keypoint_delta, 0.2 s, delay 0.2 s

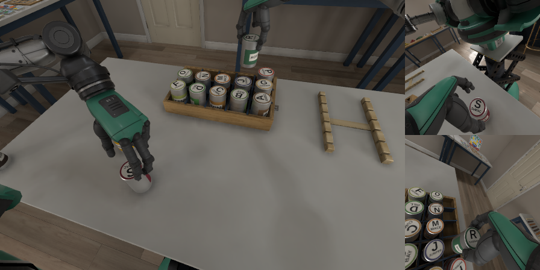R 127 249 526, 0 100 1, -58 -1 81, 43, tips 15 15 124, 24 74 126, 7 74 126, -10 43 56, -22 42 51. L -174 313 178, -15 96 -24, -85 0 53, 74, tips 15 -2 125, 24 -91 126, 6 -91 125, -10 -40 66, -21 -39 60. Base. Head 17 43. Camera 1245, -4 79 61, 100 5 0

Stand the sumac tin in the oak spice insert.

R500539500489499515506499491t501515498i499492499m500493498r500500500l501499501 L501523500508500495492500505t500496500i500504500m500506500r500500500l500500500 B500500500 E499499
